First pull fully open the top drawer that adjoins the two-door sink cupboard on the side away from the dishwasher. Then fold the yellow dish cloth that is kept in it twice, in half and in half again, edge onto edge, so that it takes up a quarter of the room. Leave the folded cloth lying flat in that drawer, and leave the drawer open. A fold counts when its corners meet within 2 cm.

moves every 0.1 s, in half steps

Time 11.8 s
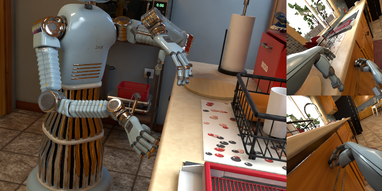C519 R533634518593537502502500400010t516577626i525603627m506603627r489597622l472600606e420629580 L534579547500600500440500580108t516476627i525347627m506346627r489346622l472345604e552562635

R481500501t502521490i497485496m500492497e476498488 Lt500489501i500512500m500512500r500512500l500510502
R465500503e461500487 Lt500490500i500512500m500512500r500512500l500512500
R446500503t502519491r500496499 L496498501t500488500i500512500m500512500r500512500l500511499
R427502506 L494498500t500492500i500512500m500512500r500512500l500511499
R415502506 Li500512500m500512500r500512500l500511499
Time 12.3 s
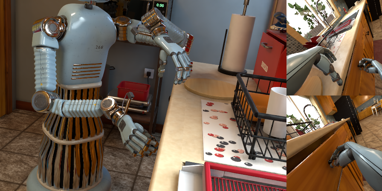C519 R525634520593537502502499400009t517579625i524604627m506603628r489596622l472599606e411631580 L534579547500600500440500580076t516460629i525368627m506367627r489367622l472365606e552562635

R403502509r500499500 Lt500495498i500512500m500512500r500512500l500512500
R393502510e393500506 Lt500492500i500512500m500512500r500512500l500512500
R386502511e385494507 Lt500488500i500505500m500505500r500505500l500505500
R385502511e383486514 Lt500488500i500505500m500505500r500505500l500504500
R383502512e386480520 Lt500488499
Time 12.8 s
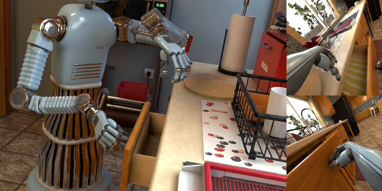C519 R499634524593537502502499400009t517578626i524603627m506603628r489596623l472599606e386631585 L534579547500600500440500580049t516447628i525382627m506381627r489381622l472379606e552562635

R383502512e386472526 Lt500499500m500502500
R385502511e389464529 Lt500492500i500507499m500505499
R385502511e391456535 Lt500497500i500502500m500501500
R385502511e393450540 Lt500490499i500505500m500502500
R383502512e400444546 Lt500499499i500496500m500498500
